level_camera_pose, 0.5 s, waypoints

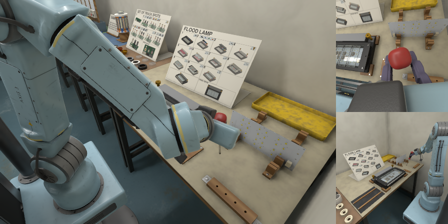R 108 318 360, 52 53 67, 79 0 -61, 32. Base. Camera 499, -2 61 79, 100 3 0
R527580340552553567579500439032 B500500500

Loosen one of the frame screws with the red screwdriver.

R527584340556550566577500436000 B500501500
